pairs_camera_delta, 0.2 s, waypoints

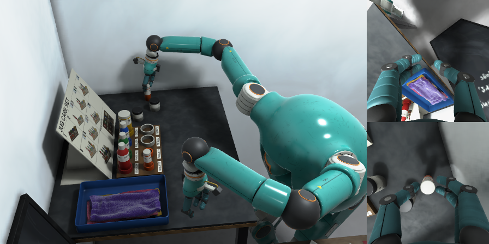R -173 -171 1902, -20 74 64, 23 -60 76, 32, tips 0 -25 146, 12 25 147, -12 24 147. L 35 260 1204, 2 79 61, -56 52 -65, 24, tips 0 21 145, 12 -20 146, -12 -21 146. Base. Camera 1110, -3 -79 -61

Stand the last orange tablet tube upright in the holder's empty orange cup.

R: grip=-10 thumb thumb_x=+0 thumb_y=+5 thumb_z=+0 index index_x=+0 index_y=-5 index_z=+0 middle middle_x=+0 middle_y=-6 middle_z=+0 | L: grip=+1 thumb thumb_x=+0 thumb_y=+1 thumb_z=+0 index index_x=+0 index_y=+0 index_z=+0 middle middle_x=+0 middle_y=-1 middle_z=+1 | base forward=+0 left=+0 turn_left=+0.0
